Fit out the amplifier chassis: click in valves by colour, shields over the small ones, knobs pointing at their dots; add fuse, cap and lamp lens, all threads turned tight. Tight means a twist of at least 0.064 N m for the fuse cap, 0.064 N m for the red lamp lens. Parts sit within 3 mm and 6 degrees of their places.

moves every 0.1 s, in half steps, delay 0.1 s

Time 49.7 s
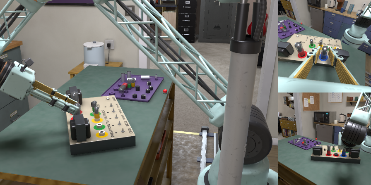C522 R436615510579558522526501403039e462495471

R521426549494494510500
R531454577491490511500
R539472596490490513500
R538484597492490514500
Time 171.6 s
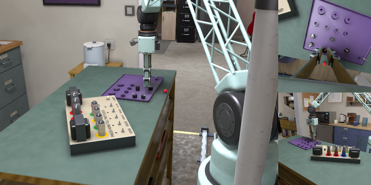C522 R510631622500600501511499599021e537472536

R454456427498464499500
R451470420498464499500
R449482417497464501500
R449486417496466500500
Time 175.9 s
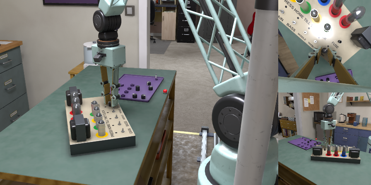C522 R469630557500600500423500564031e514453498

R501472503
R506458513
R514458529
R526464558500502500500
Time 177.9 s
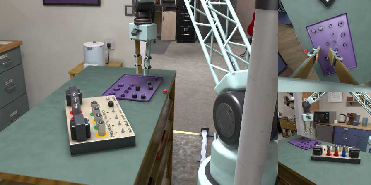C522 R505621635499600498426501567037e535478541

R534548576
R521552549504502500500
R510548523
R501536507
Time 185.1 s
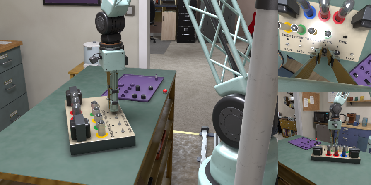C522 R473630542500600500473500596022e516448491

hold
R502508501
R502502501500500500510
R502500501500500500509
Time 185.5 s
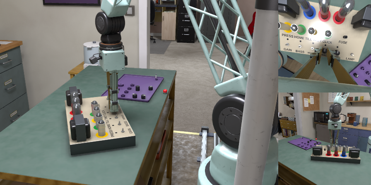C522 R473630542500600500473500596022e516449491

hold
hold
hold
hold
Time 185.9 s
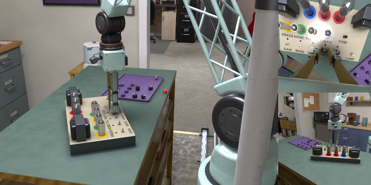C522 R473630542500600500473500596031e516449491

R500486500
R499472502
R503458510500498500500
R507456525
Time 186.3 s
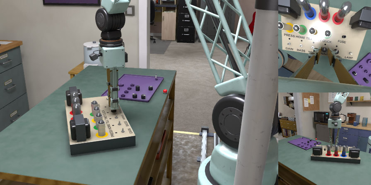C522 R473626543500600500472500596031e517447489

R517466554500494500500
R527482582500490500503
R532496597499490497500
R531500599501490498500
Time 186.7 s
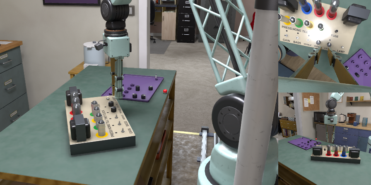C522 R478620556499600500467500594031e523446491

R530504601503488499500
R532506602503488499500
R533510600503490499500
R533514600504490500500
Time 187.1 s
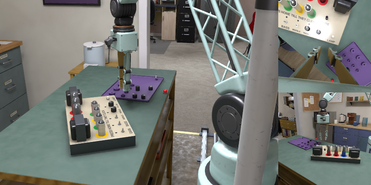C522 R484620575500600498460501592034e525452504

R531518599504490500500
R529524598504488500500
R529538589504488500500
R526550575505490498500
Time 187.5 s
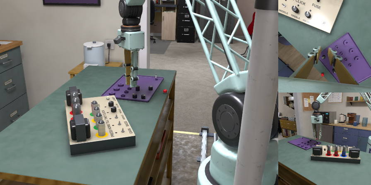C522 R492624599499600498452501588034e528460518

R515554549505492498500
R505548524
R501534507506498500500
R500526500
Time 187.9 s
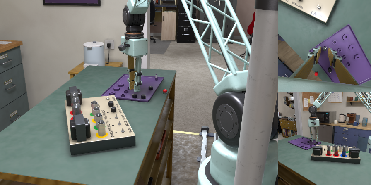C522 R495634608500600499448501585034e527469529

hold
hold
hold
hold
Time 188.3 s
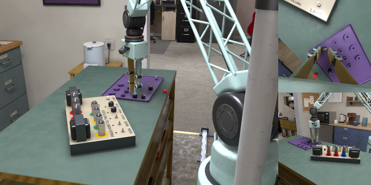C522 R495637608500600500447500585034e527470530

R500502500
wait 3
R500506500
R500514500
R500520500
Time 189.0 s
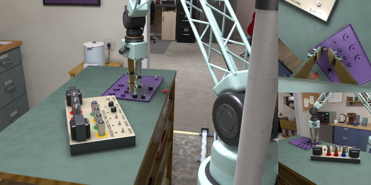C522 R495637608500600501447499585034e527470530

R500522500
R500518500
R500512500
hold
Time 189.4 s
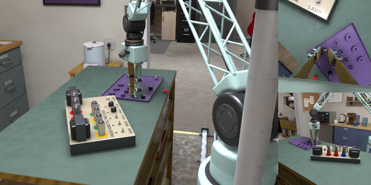C522 R495642608500600500447500585034e526472532

hold
R501500498500500500466
hold
R500500500
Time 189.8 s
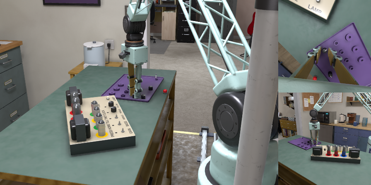C522 R495642608500600500447499585034e526472532

hold
hold
hold
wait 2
R500486500
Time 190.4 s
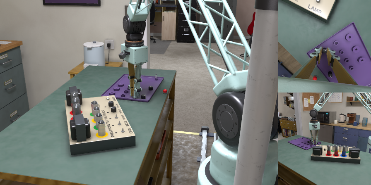C522 R495642608500600500447500585022e526472532

R500472500
R499454497500496500500
R497444490498490499500
R493436465498486499500
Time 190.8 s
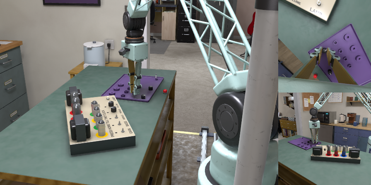C522 R495637608500600501446499584022e527469529

R486440438498484499500
R483454415500484500500
R480470406498482499500
R480482401496482498500
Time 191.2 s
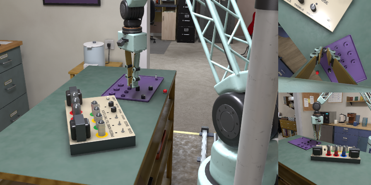C522 R492624596500600502437498578022e528459516

R480486401496482498500
R479492399496482500500
R479494397496482500500
R479498399496482500500
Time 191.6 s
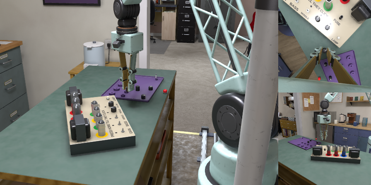C522 R487621573500600502427498568022e527450501

R479498399496482500500
R479502399494484500500
R479502399494484500500
R479506403496482500500
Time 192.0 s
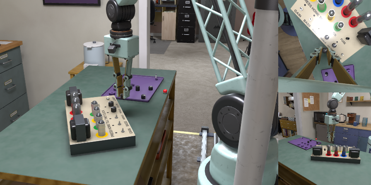C522 R482620551500600502418499558022e525444488

R481508408496484500500
R484512427496488500500
R488516450495490502500
R493518474
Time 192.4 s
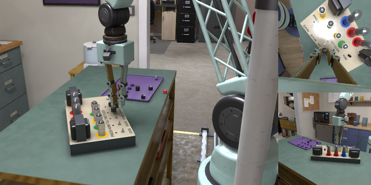C522 R478622532501600502412500548022e523441479

R497516490
R499510497
R500504500500500500500
hold
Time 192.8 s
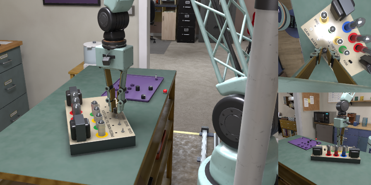C522 R477625528500600500411500546022e521442479

hold
hold
R498506499
R498510499500498500500
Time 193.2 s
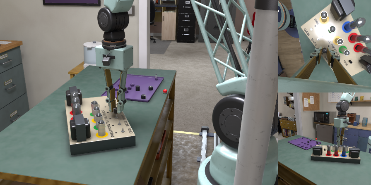C522 R477625528500600500411500546022e521442479

R500512500
R502512501
R500514500
R500516500
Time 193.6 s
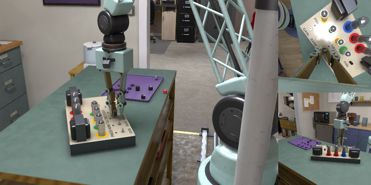C522 R477628528500600500411500545022e519443481

R500514500
R500514500
R500514500
R500518500
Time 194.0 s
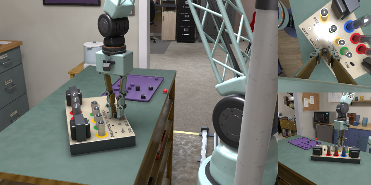C522 R477630528500600501411499545022e518444483

hold
hold
R500508500
R500502500500500500510
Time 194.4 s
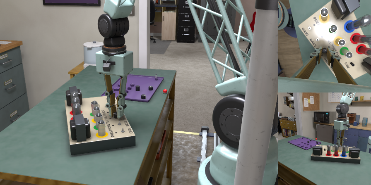C522 R477630528500600500411500545022e518444483

R500500500500500500509
hold
hold
hold
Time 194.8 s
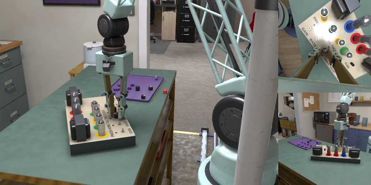C522 R477630528500600500411500545031e518444483

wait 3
R500486500
R501472503
R507466516500498500500
R512468535
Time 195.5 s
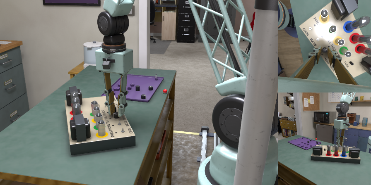C522 R477627528500600501411499545031e520443481

R522478563498496499500
R531486584498492499503
R534496596500492500500
R534498596503492499500
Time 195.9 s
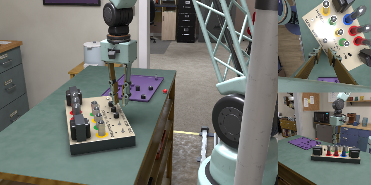C522 R481622541499600499409500541031e525443485

R534500596503492499500
R534504596503492499500
R536506597503492497500
R534506598505494498500
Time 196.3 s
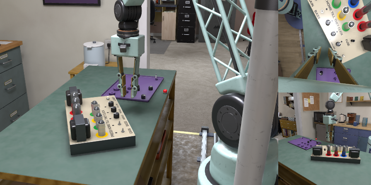C522 R488622559499600498407500536034e528447497

R534508598505494498500
R536512597504492500500
R534516596504492500500
R535520594505492498500
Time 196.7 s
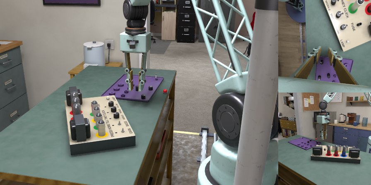C522 R497623583499600498405500530034e532453510

R531530588505492498500
R527540578504492500500
R518544552
R509542525504496500500
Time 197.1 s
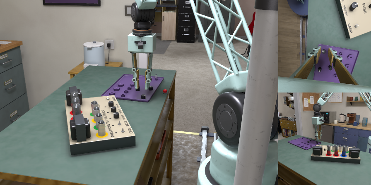C522 R504629602499600498403500524034e534462523

R503532508505498498500
R501524503
R498510499
R500502500
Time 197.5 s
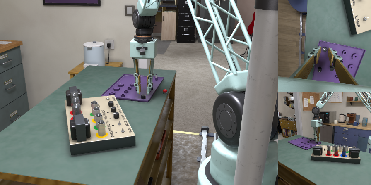C522 R506637605500600499403500523034e533467529

hold
hold
hold
R500506500
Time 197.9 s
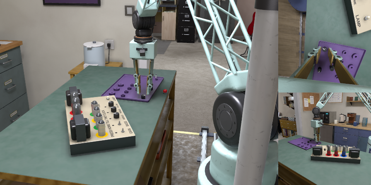C522 R506637605500600500403500523034e533467528

R500514500
R500522500
R500522500
R500518500
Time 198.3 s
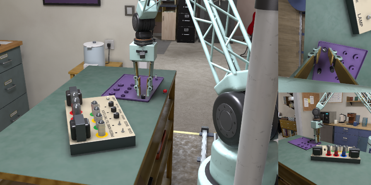C522 R506640605500600500403500523034e532468530

R500510500
R500504500
hold
R501500498500500500466
hold
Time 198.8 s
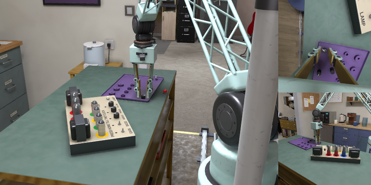C522 R505642605500600500403500523034e532469531

R500500500
hold
hold
hold
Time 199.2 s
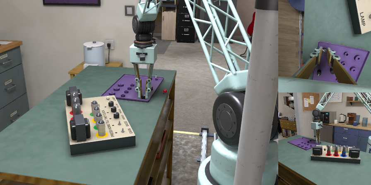C522 R506642605500600500403500523022e532469531

hold
hold
R500486500500504500500
R498470499500512500500
R499454493500522500500
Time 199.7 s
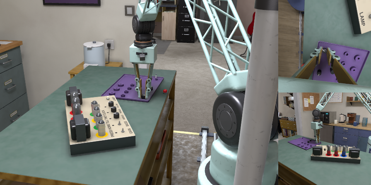C522 R505641605500600500403500524021e532469530

R496448488500530500500
R493448474498536499500
R489456459498538499500
R486466449498538499500
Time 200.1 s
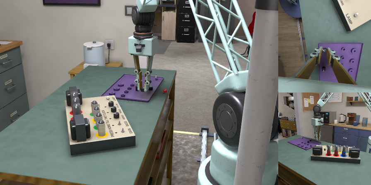C522 R505632603500600501409499541021e534462523

R486474445498536499500
R485482442497536501500
R484486439497538501500
R484488438497538501500
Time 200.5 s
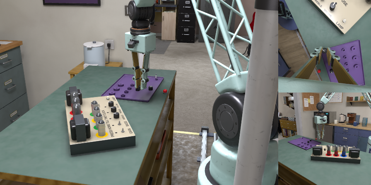C522 R501624590500600501427499568021e533455513

R485490440497536501500
R485492440496536500500
R484492439496538500500
R484494438498538499500
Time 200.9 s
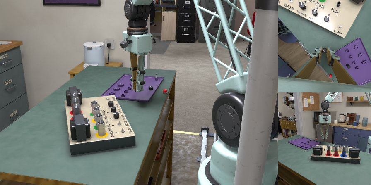C522 R498622577500600501450499586021e532450504

R484494438498536499500
R484496439497536501500
R484498439497538501500
R484498438497538501500
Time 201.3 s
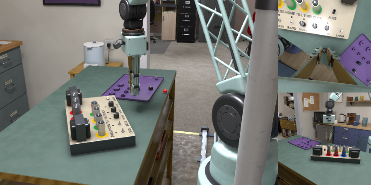C522 R494621563501600502477499597021e531446495

R484498438497536501500
R484498439496536500500
R484498439496538500500
R484500438497538501500
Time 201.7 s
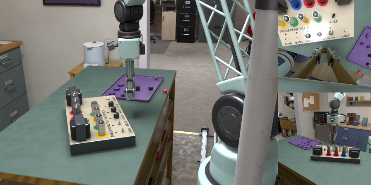C522 R490620549501600502505498600021e529443487

R484500438497538501500
R484500438497536501500
R484502438497536501500
R484502439497538501500
